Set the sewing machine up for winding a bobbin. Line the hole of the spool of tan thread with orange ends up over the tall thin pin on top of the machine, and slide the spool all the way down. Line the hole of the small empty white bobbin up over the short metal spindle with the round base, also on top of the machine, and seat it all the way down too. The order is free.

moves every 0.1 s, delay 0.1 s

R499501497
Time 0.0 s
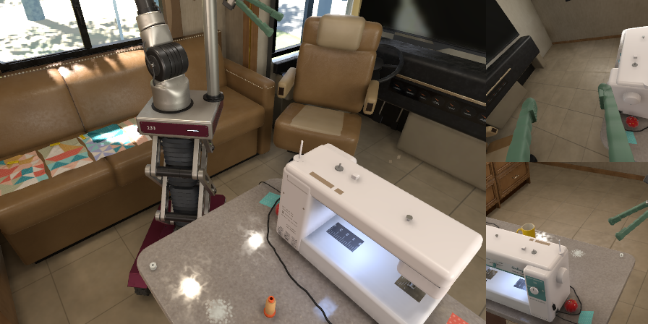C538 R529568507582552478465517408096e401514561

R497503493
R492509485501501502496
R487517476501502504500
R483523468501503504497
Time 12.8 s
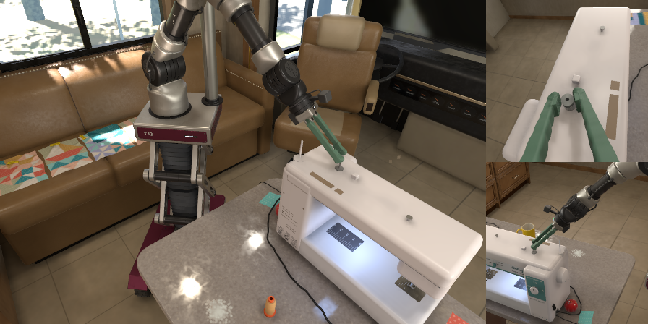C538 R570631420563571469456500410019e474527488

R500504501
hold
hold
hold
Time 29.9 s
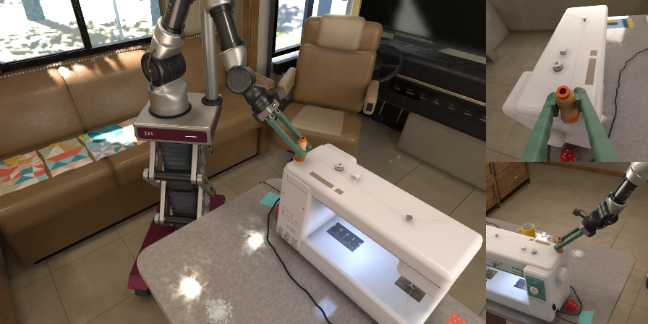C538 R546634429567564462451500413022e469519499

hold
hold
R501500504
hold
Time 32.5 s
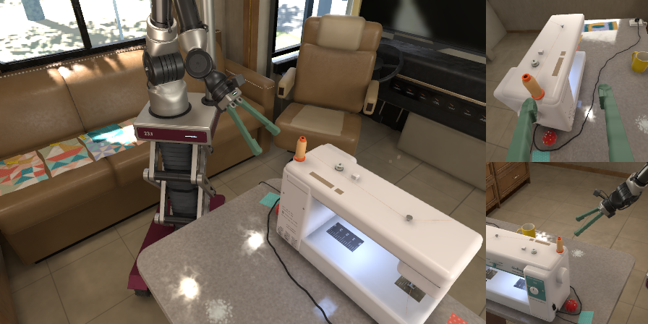C538 R520622422567564462451500413096e448511503

hold
hold
hold
hold
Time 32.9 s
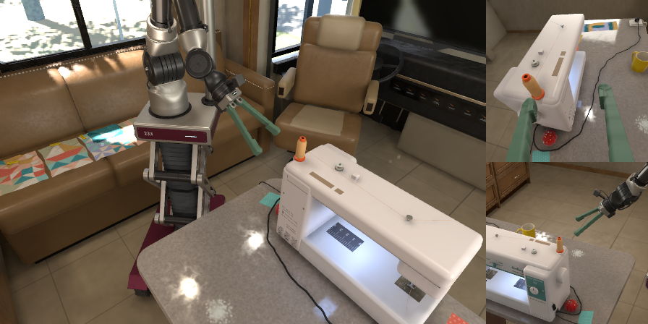C538 R520622422567564462451500413096e448511503

hold
hold
hold
hold
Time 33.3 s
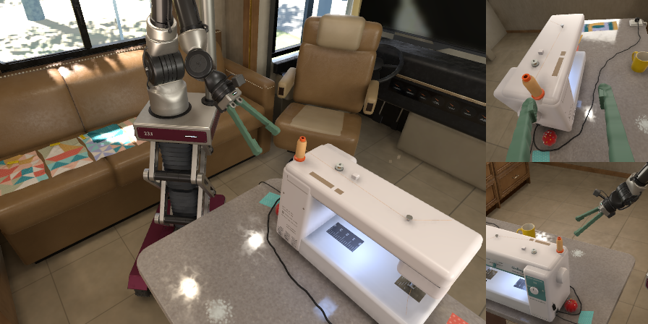C538 R520622422567564462451500413096e448511503

done
